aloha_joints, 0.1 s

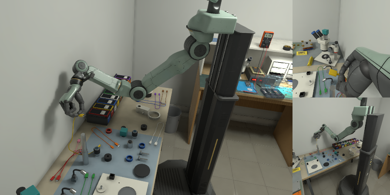R joints -3 44 77 47 -100 -16, 698 217 1072, -33 38 -87, 70 72 5, 0, tips 22 46 129, 25 63 131, 8 52 80, -13 50 72. Torso joints 665. Base. Camera 472 1134 1745, -10 -85 -52, -99 8 6
[-0.050, 0.766, 1.343, 0.825, -1.748, -0.273, 0.00, 0.022, 0.046, 0.129, 0.025, 0.063, 0.131, 0.008, 0.052, 0.080, -0.013, 0.050, 0.072, 0.665, 0.000, 0.000, 0.000]

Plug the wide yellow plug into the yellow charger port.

[-0.069, 0.805, 1.332, 0.845, -1.737, -0.173, 0.00, 0.023, 0.050, 0.127, 0.026, 0.059, 0.129, 0.008, 0.052, 0.081, -0.013, 0.050, 0.072, 0.665, 0.000, 0.000, 0.000]
